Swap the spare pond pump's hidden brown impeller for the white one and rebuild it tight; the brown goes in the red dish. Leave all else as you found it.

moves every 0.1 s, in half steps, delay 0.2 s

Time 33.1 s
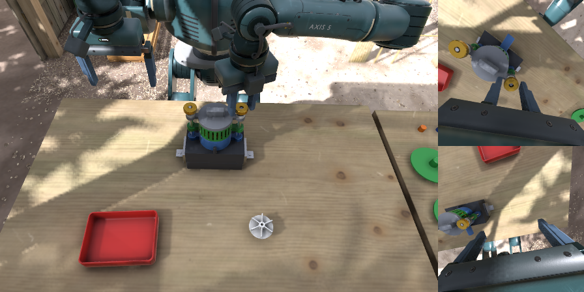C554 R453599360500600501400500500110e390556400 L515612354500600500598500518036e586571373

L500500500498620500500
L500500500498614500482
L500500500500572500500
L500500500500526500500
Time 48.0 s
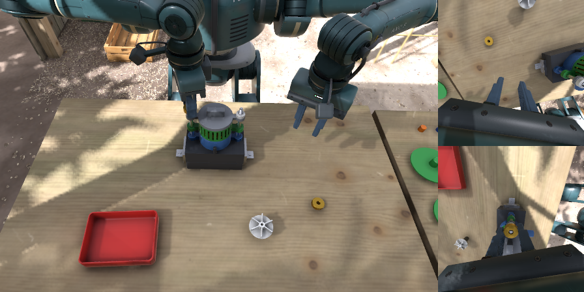C554 R487614356500600500442500582028e414563377 L548612349500600500431501573032e609566392

R502502498500378500500 L477460548500602502500e498494502
R500502498500378502500 L483468537502584500500e498496500
R500502498500380502500 L488480527502560500500e496496498
R500502498500380502500 L493490515502532500500
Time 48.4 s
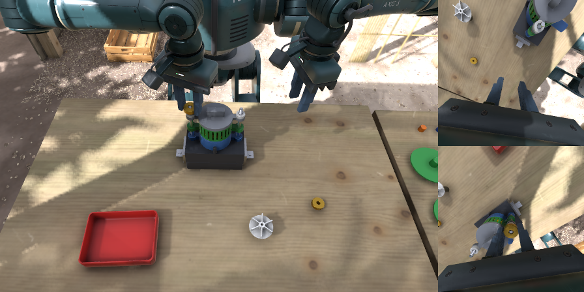C554 R487614356500600500401500517028e414568374 L544605357500600499487501599032e609564393

R500502498500388502500 L498496504500510500500
R500502498500426502500
R500502498498480502510
R500502498498544500508e500484506
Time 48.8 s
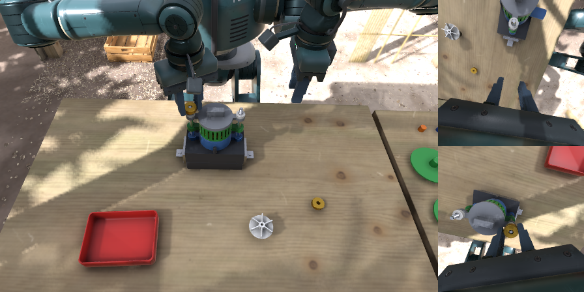C554 R487614356501600501416501445028e415573372 L544604359500600500501500600032e608564393

R500500500500594500500
R500498502500616500500
R500500500500622500500e501474510
R500500500500622498500
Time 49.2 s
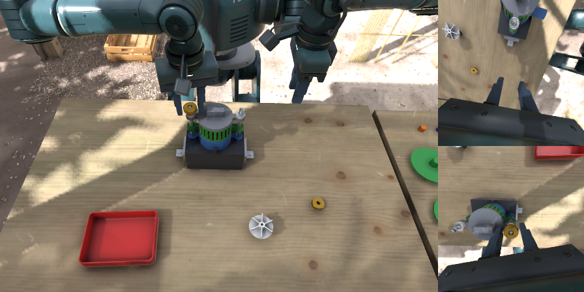C554 R487614355500600500400500508036e414570374 L544604359500600500501500600032e608564393

R500498500500620498500
R500500500500620500500e501470514
R500500500500622500500
R500500500500620498500 L500500500
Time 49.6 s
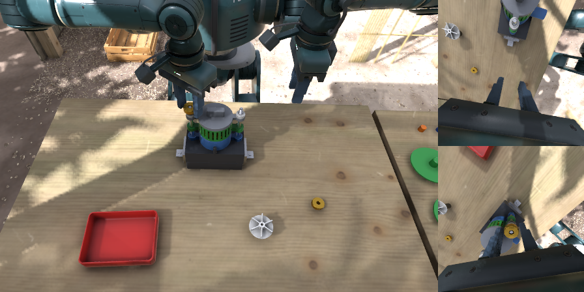C554 R487614355500600500436500576036e415564376 L543604359500600500501500600032e608564393

R500500500500620498500e501472516
R500500500500622498500
R500498500500620500500
R500500500500620500500e507468518
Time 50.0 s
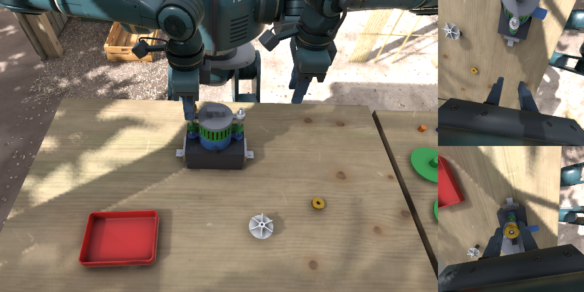C554 R487614355500600500520500598036e415558379 L543604359500600500501500600032e608564393

R500500500500620500500
R500500502500622498500
R500500500500620498500e512466521
R500500500500622500500
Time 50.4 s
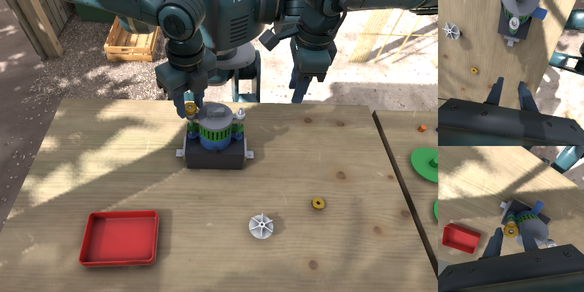C554 R487614355500600500588500547036e417551383 L544604359500600500501500600032e608564393

R502498500500620500500
R500500500500620500500
R500500500500622500500e522464529
R500500500500622500500
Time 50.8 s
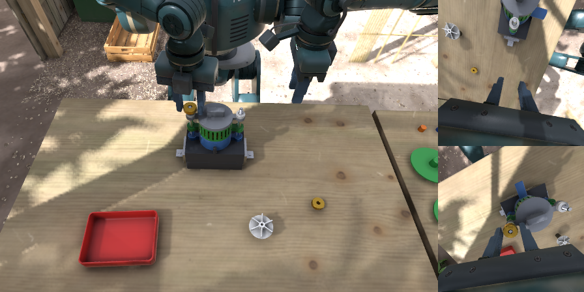C554 R487614355500600500586500449036e420544388 L543604359500600500501500600032e608564393

R500498500500620498500
R500500500500620498500
R500500500500612500482e534466534
R500500500500572500500
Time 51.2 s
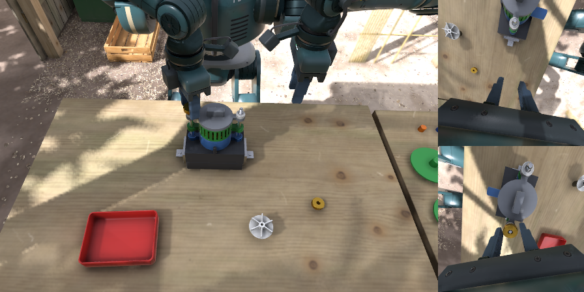C554 R487614355501600500526500403036e426537394 L543604359500600500501500600032e608564393

R500500500500526500500
hold
hold
hold
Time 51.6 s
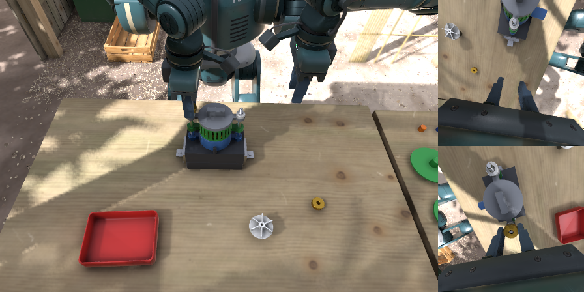C554 R487614356500600500494500400028e429534397 L543604359500600500501500600032e608564393

R500500498500450500500
R500500498500400500500
R500500498500378500500
R500500498500378500500
R500500498500378502500
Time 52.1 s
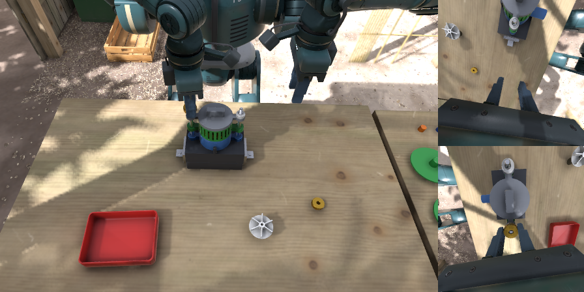C554 R487614356500600500549500413028e424539393 L543604359500600500501500600032e608564393

R500500498500378502500e480532473
R500500498500378500500
R500500498500378500500
R500500498500378500500
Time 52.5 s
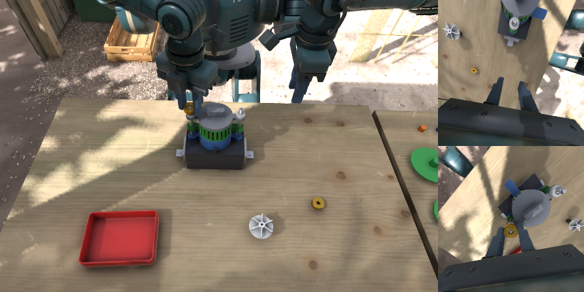C554 R487614356500600500599500484028e419546387 L543604359500600500501500600032e608564393

R500500498500378502500e488532479
R500500498498378502500
R500500498498380500500
R500500498500378500500e493530482
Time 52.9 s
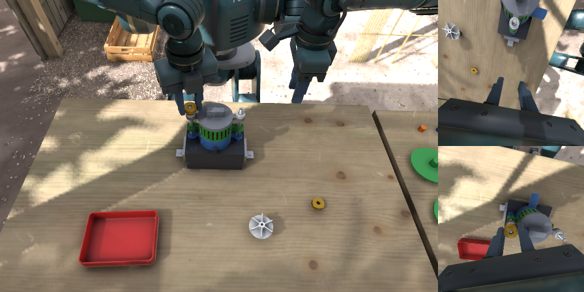C554 R487614356500600500574500567028e416553382 L543604359500600500501500600032e608564393

R500500498500378500500
R502500498500380500500
R500500498498380500500
R500500498498378500500e497524488
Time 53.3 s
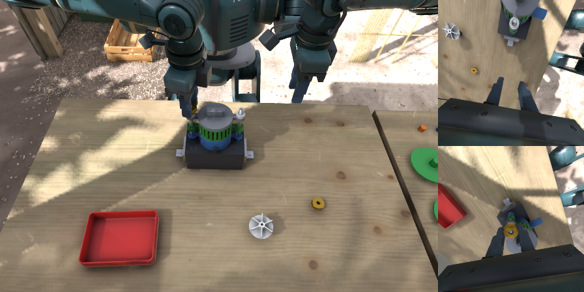C554 R487614356500600500505500600028e415560378 L543604359500600500501500600032e608564393

R500500498500380502500
R500500498500380502500
R500500498500378500500
R500500498500378500500e501522490
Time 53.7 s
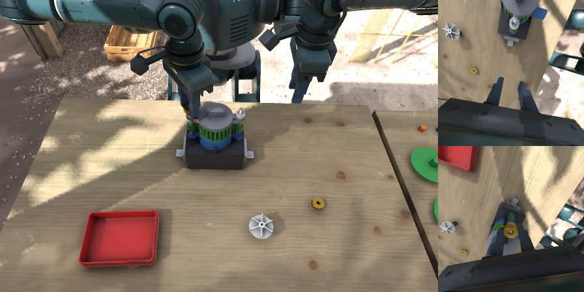C554 R487614356500600500426500567028e414566375 L543604359500600500501500600032e608564393

R500500498500378502500
R500500498500380502500
R500500498500386502500
R500500498498428500500
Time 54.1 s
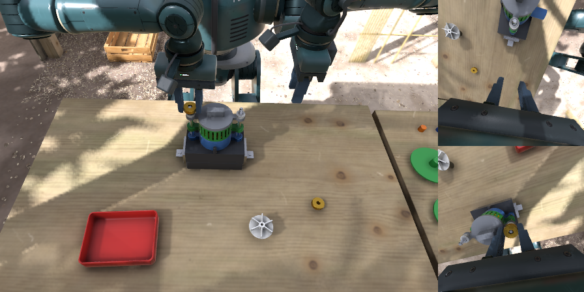C554 R487614356500600501404501472028e414571373 L543604359500600500501500600032e608564393

R500500498498480500510
R500500498498544500508e500484506
R500500500500594500500
R500500502500618500500
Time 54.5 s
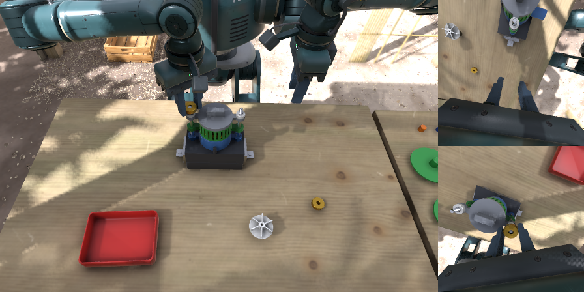C554 R487614355500600500414500448036e415572372 L543604359500600500501500600032e608564393

R500500500500622500500e497472512
R500500500500622498500
R500498500500620498500
R500500500500620498500
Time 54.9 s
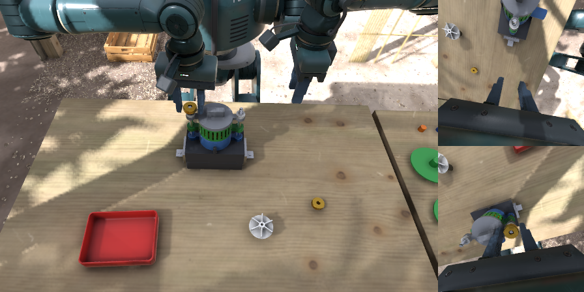C554 R487614355500600500405500531036e414567375 L543604359500600500501500600032e608564393

R500500500500622498500e503470514
R500500500500620500500
R500498500500620500500
R500500500500620498500e505470516
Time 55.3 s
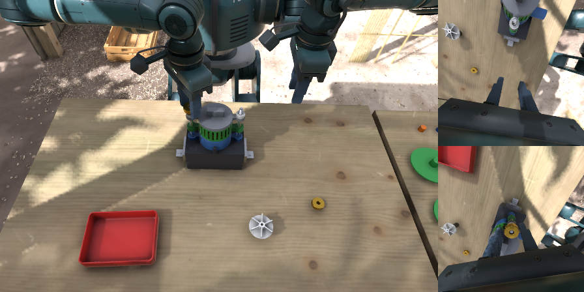C554 R487614355500600500464500593036e415561377 L543604359500600500501500600032e608564393

R500500500500622498500
R500500502500620498500
R500500500500620500500e509468519
R500500500500620500500
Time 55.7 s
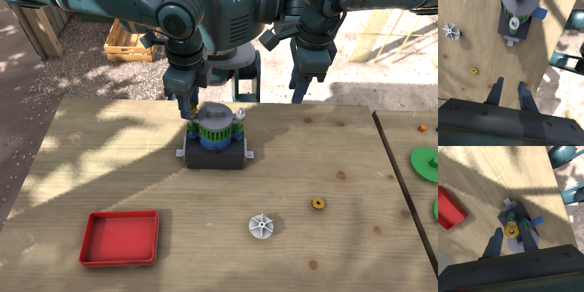C554 R487614355500600500560500580036e415555381 L543604359500600500501500600032e608564393

R502498500500622500500
R500500500500620498500e514466523
R500500500500620498500
R500500502500622500500
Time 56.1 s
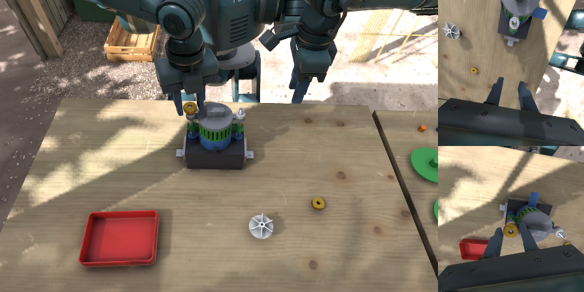C554 R487614355500600500600500504036e418548385 L543604359500600500501500600032e608564393

R500500500500622500500
R500500500500620500500e524462528
R500500500500620498500
R500500500500620500500
